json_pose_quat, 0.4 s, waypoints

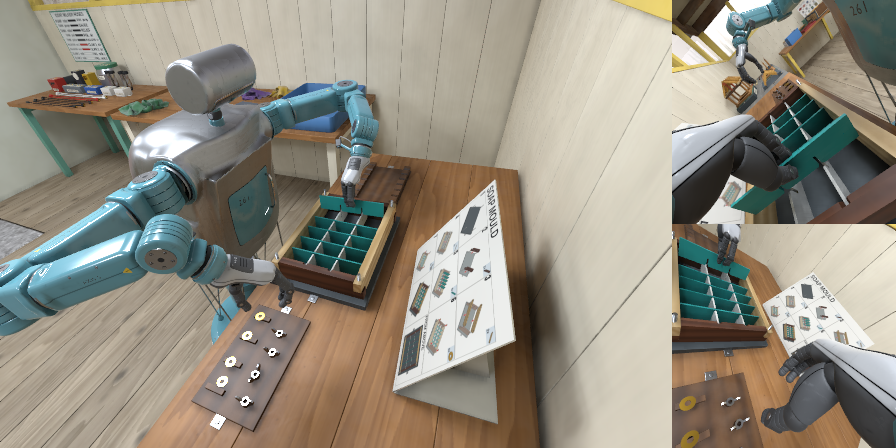R 424 -345 172, 0 0 -100, 82 57 0, 52, tips 15 13 124, 21 80 125, 4 80 125. L 439 102 111, 1 -10 -100, -6 99 -10, 0, tips 16 -38 124, 21 -52 126, 4 -53 125. Base. Camera 726 -630 660, -33 71 -63, 93 37 -7
{"right": {"position": [0.424, -0.345, 0.172], "rotation": [0.000, 0.462, 0.887, 0.000], "gripper": 0.052, "thumb": [0.015, 0.013, 0.124], "index": [0.021, 0.080, 0.125], "middle": [0.004, 0.080, 0.125]}, "left": {"position": [0.439, 0.102, 0.111], "rotation": [0.001, -0.030, 0.998, -0.050], "gripper": 0.000, "thumb": [0.016, -0.038, 0.124], "index": [0.021, -0.052, 0.126], "middle": [0.004, -0.053, 0.125]}, "base": [0.000, 0.000, 0.000]}

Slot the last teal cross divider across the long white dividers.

{"left": {"position": [0.439, 0.103, 0.103], "rotation": [-0.009, -0.020, 0.998, -0.055], "thumb": [0.018, -0.051, 0.120], "index": [0.020, -0.042, 0.121], "middle": [0.004, -0.050, 0.123]}}
